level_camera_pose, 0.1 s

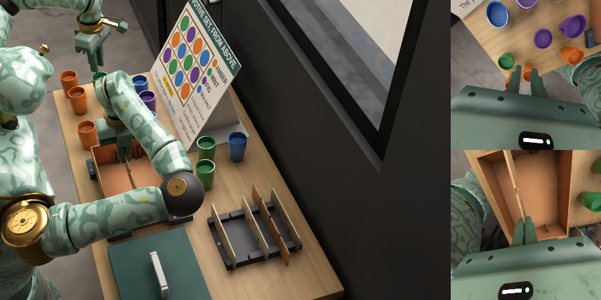R -224 1112 1063, 0 100 0, 94 0 33, 2. L -336 1089 1392, 0 100 -1, -35 -1 -94, 20. Base. Camera 1258, 1 71 70, 100 -2 0
R444778516500600500594500533002 L416772598500600499465499406020 B500500500

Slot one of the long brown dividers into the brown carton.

R442780517500600500594500533000
